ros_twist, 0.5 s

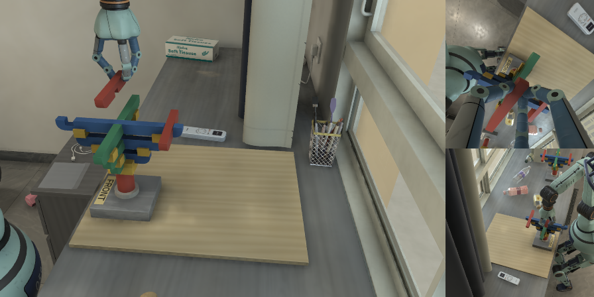R 279 175 1111, -2 -2 -100, 93 -36 -1, 11, tips 0 -18 145, 5 10 141, -6 10 141. Base. Camera 253 -696 1466, 25 80 -54, 96 -28 3

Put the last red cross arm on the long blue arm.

twist: {linear: {x: -0.167, y: 0.019, z: -0.040}, angular: {x: -0.01, y: 0.03, z: 0.02}}
gripper: {position: 0.018}
thumb: {thumb_x: 0.000, thumb_y: 0.000, thumb_z: 0.000}
index: {index_x: 0.000, index_y: 0.000, index_z: 0.000}
middle: {middle_x: 0.000, middle_y: 0.000, middle_z: 0.000}
cmd_vel: {linear: {x: 0.000, y: 0.000}, angular: {z: 0.000}}
